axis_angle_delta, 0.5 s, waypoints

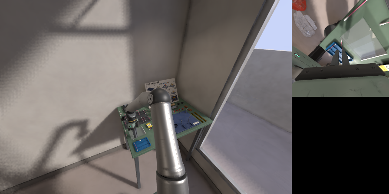R 493 -17 52, -44 -1 -90, 71 -61 -34, 9. Base. Camera 14 113 719, 77 -35 -53, -41 -91 0

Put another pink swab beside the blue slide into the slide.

position: -0.3 0.0 -2.4; rotation: -0.25 -0.62 -0.74 0.1; gripper: 0.9
base: 0.0 0.0 0.0
